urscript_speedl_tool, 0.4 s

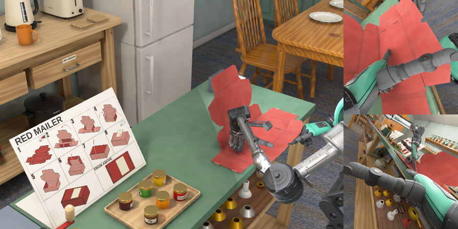R 543 1033 1498, -41 90 -12, -86 -43 -28, 70, tips 122 3 33, 27 141 100, 6 34 82, -9 30 78, -19 32 72. L 273 996 1397, -8 98 -20, -34 -22 -91, 79, tips 122 -1 32, 27 -156 76, 6 -34 81, -8 -30 78, -19 -32 72. Base. Camera 1805, 1 50 86, 100 -1 0

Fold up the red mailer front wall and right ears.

speedl(in_tool([-0.017, 0.010, -0.042, 0.17, 0.04, -0.09]), a=5) # right
rq_move(67) # right
set_thumb([0.000, 0.000, 0.000]) # right
set_index([-0.007, 0.005, -0.006]) # right
set_middle([0.000, 0.000, 0.000]) # right
set_ring([0.000, 0.000, 0.000]) # right
set_little([-0.002, -0.002, 0.002]) # right
speedl(in_tool([0.000, 0.000, 0.000, 0.00, 0.00, 0.00]), a=5) # left
rq_move(54) # left
set_thumb([0.000, 0.000, 0.000]) # left
set_index([0.009, 0.000, -0.002]) # left
set_middle([-0.001, 0.007, 0.008]) # left
set_ring([0.000, 0.000, 0.000]) # left
set_little([0.000, 0.000, 0.000]) # left
set_base([0.000, 0.000, 0.000])
